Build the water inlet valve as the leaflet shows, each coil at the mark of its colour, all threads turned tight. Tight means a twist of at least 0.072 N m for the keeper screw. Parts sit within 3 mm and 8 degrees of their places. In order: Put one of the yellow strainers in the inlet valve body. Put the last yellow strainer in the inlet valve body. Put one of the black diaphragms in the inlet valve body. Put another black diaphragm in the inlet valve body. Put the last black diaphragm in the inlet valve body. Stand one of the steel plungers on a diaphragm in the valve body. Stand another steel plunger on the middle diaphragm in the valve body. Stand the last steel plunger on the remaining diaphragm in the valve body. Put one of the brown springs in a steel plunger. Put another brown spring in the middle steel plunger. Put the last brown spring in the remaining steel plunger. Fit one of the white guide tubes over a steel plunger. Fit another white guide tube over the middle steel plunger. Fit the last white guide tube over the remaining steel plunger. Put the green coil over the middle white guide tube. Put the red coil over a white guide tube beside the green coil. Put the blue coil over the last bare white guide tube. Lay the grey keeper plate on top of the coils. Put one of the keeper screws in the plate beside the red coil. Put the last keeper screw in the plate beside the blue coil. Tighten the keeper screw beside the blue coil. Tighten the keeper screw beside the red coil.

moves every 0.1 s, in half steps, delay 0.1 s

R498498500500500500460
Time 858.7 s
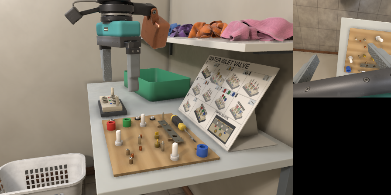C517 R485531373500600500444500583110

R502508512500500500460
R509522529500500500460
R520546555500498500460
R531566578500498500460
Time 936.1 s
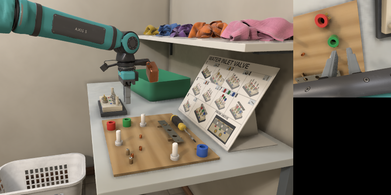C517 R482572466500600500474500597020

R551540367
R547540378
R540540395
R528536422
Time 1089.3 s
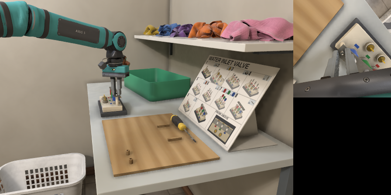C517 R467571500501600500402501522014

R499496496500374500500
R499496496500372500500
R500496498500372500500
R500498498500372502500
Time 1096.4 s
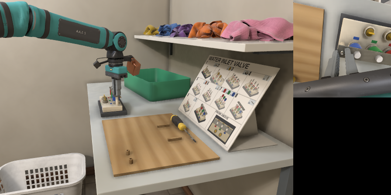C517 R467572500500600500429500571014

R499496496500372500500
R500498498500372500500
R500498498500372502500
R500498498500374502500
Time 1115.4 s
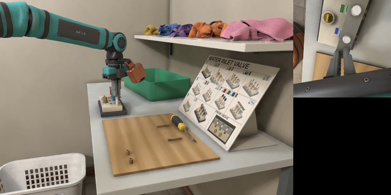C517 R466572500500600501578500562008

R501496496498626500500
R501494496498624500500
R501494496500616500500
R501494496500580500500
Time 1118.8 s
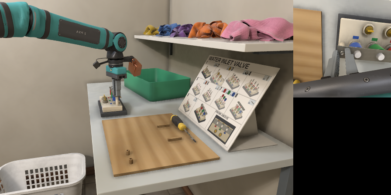C517 R467572500500600500444500583014

R499496496502576500500
R499496496500602500500
R499496496500606500500
R500496498500608500500
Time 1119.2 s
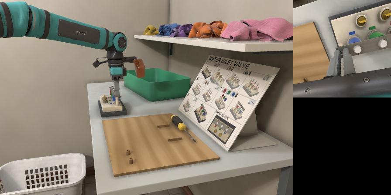C517 R467572500500600500485500599008

R500496498500608500500
R500496498498608500500
R500496498498600500500
R500496498500570500500
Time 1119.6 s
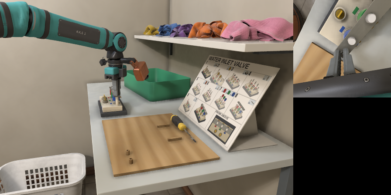C517 R467572500500600500550500586007

hold
hold
hold
hold
R500496498500544500500
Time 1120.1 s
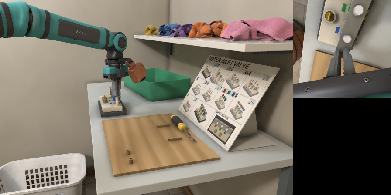C517 R467572500500600500568500573007

R500496498500588500500
R500496498500618500500
R500498498500474500500
hold
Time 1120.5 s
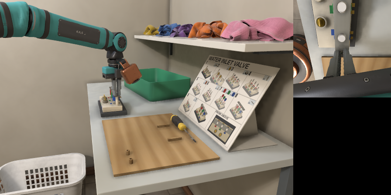C517 R467572500500600500592500539008

hold
hold
hold
R500498498500534500500
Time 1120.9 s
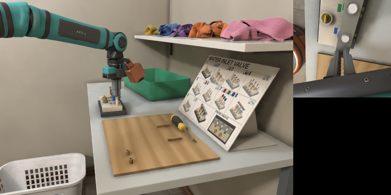C517 R467572500500600500576501565007

R500498498500570500500
R500498498500594500500
R500498498500592500500
R500496498500564500500
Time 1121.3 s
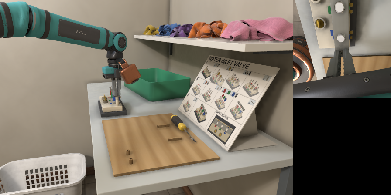C517 R467572500500600500593500536008

hold
hold
hold
hold
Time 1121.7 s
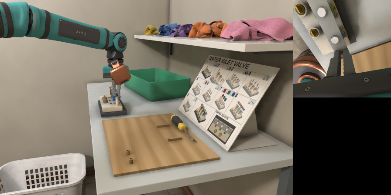C517 R467572500499600500600501509007

R500496498500502500510
R500496498500502500506
hold
hold
R500488498502480500500
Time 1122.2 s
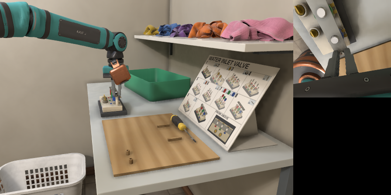C517 R467572500499600499600501508013

R498472500502446500500
R496464511500412500500
R493468526500388498500
R490482536500376498500
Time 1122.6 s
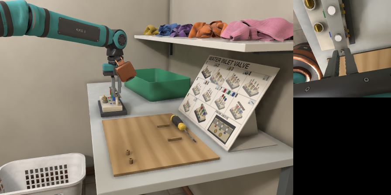C517 R466568500500600500594500535013

R489490541500370500500
R488494537500368500500
R490496536502368500500
R490496532502370500500
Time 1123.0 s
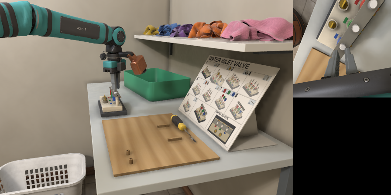C517 R465566508500600499540501592013

R492496532502370500500
R492498532500370500500
R492498532500368500500
R491496530502370500500
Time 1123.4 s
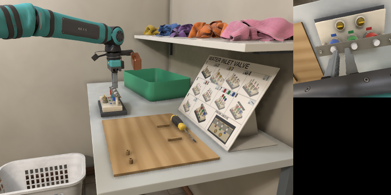C517 R463566514501600500460501592013

R491496530502370500500
R491496530500370500500
R491498530500368500500
R491498530500368500500
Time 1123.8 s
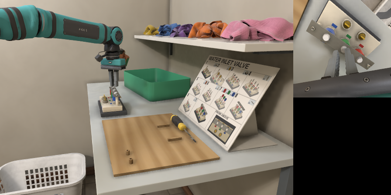C517 R461566520501600500406501533013

R491496528500370502500
R491496530500370500500
R492496532500370500500
R492498532500368500500
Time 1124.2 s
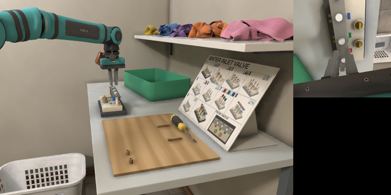C517 R460566526501600501412501453013

R492498534498370500500
R490496534498370500500
R488498537500370500500
R489502539500368500500
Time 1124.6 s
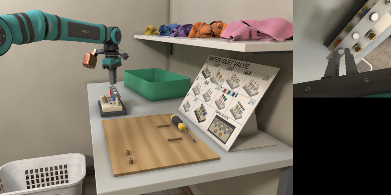C517 R458566532500600500474500403013

R489506541500370500500
R490514536500380500500
R494524523500400500500
R496522509500432498500
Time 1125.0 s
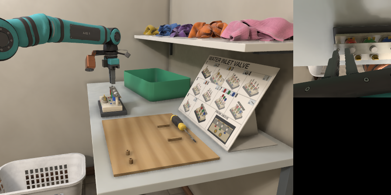C517 R456568540500600500552500414013

R498512500500466498500
hold
R500498498500498500500
hold
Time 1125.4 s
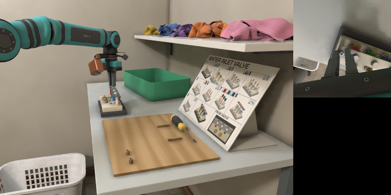C517 R456571541500600500575500434013

hold
hold
R500496498500546500487
R500498498500594500500
R499498496500626500500
